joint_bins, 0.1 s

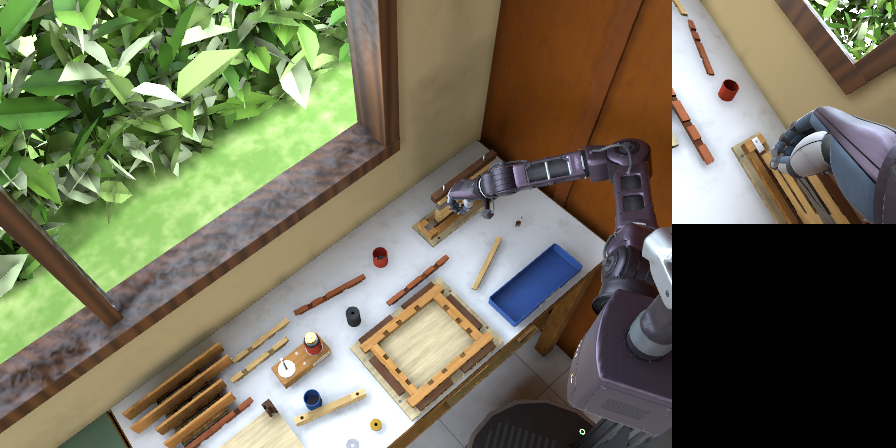R joints 15 81 -36 105 50 -43 44, 447 -408 1006, 0 0 -100, 99 -15 0, 5, tips 13 33 105, 18 50 104, 3 51 103, -8 34 56, -17 33 50. Torso joints 816. Base. Camera 287 488 2397, 28 -46 -85, -92 -37 -10

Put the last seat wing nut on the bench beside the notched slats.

121 119 128 129 105 118 152 0 128 128 128 128 128 128 128 128 128 128 128 128 128 128 128 128 128 128 128
